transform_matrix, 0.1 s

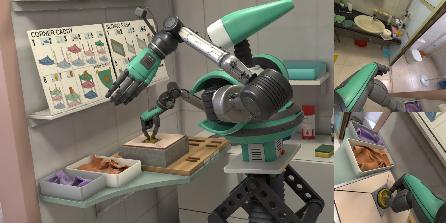R 501 -121 971, 11 -13 -99, 86 50 3, 0, tips 15 37 123, 16 57 125, 7 45 63, -10 43 56, -22 42 51. L 263 406 1286, 81 -13 -57, 12 -92 38, 96, tips 15 12 123, 21 -106 124, 4 -106 125, -13 -107 122, -28 -104 102. Base. Camera -465 1420 1472, 48 -85 -22, -87 -48 -7
right matrix: -0.493 0.863 0.109 0.501 0.854 0.504 -0.129 -0.121 -0.167 0.030 -0.986 0.971; gripper: 0.000; thumb: 0.015 0.037 0.123; index: 0.016 0.057 0.125; middle: 0.007 0.045 0.063; ring: -0.010 0.043 0.056; little: -0.022 0.042 0.051
left matrix: 0.572 0.117 0.811 0.263 0.375 -0.918 -0.132 0.406 0.729 0.380 -0.569 1.286; gripper: 0.096; thumb: 0.015 0.012 0.123; index: 0.021 -0.106 0.124; middle: 0.004 -0.106 0.125; ring: -0.013 -0.107 0.122; little: -0.028 -0.104 0.102
base: 0.000 0.000 0.000

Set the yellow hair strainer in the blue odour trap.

right matrix: -0.490 0.863 0.123 0.501 0.856 0.503 -0.116 -0.122 -0.162 0.048 -0.986 0.953; thumb: 0.016 0.049 0.119; index: 0.018 0.045 0.120; middle: 0.007 0.045 0.064; ring: -0.010 0.042 0.056
left matrix: 0.572 0.117 0.812 0.263 0.375 -0.918 -0.131 0.405 0.730 0.379 -0.569 1.287
